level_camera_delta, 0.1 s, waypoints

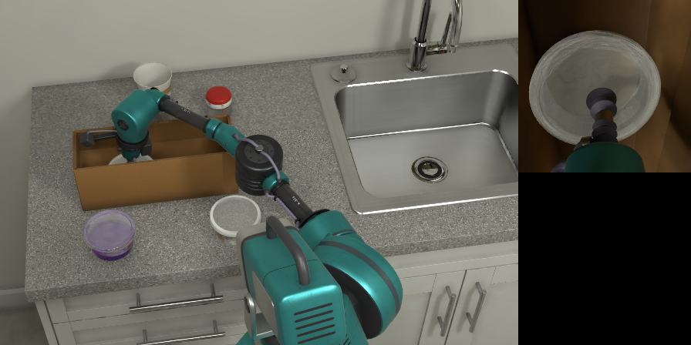R -286 1373 1286, -16 98 13, -36 -18 91, 0. Camera 1427, 0 73 68, 100 0 0

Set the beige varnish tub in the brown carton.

R500502500500500500540
